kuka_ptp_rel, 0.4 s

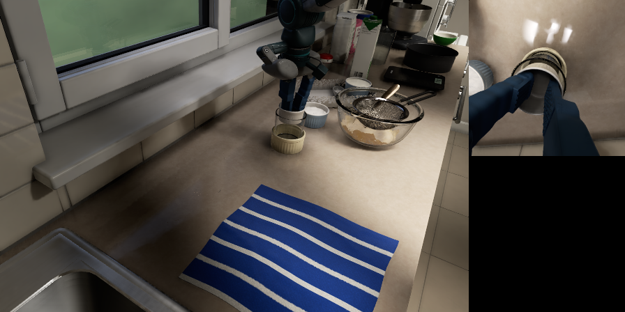R joints 27 71 52 -4 55 3, 694 -349 1018, 2 -7 -100, 45 89 -6, 20. Torso joints 412. Camera 398 392 1407, 43 -71 -56, -84 -54 4

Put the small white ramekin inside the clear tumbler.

PTP_REL {A1 -0.04, A2 3.27, A3 -1.78, A4 -0.08, A5 -1.50, A6 0.18}
GRIP(26.9)
